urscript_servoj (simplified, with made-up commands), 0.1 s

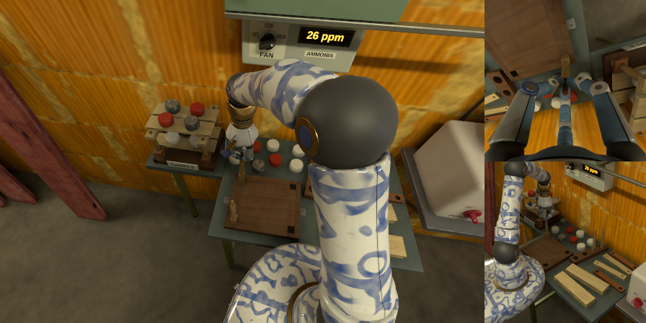R joints -42 27 -2 98 1 55 -12, 418 304 976, -1 0 -100, 63 77 -1, 4, tips 0 -10 146, 9 5 146, -8 5 146. Torso joints 542. Base. Head 18 55. Camera 8 173 1556, 55 17 -82, 30 -95 0
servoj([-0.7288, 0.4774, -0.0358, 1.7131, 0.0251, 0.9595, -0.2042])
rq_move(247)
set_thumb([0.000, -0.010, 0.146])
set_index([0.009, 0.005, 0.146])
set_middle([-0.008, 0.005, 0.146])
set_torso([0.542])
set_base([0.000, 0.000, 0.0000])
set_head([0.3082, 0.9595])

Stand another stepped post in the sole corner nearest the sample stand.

servoj([-0.7284, 0.4911, -0.0351, 1.7188, 0.0254, 0.9420, -0.2041])
rq_move(255)
set_thumb([0.000, 0.001, 0.140])
set_index([-0.005, -0.003, 0.138])
set_middle([0.006, -0.002, 0.138])
set_base([0.000, 0.000, 0.0001])
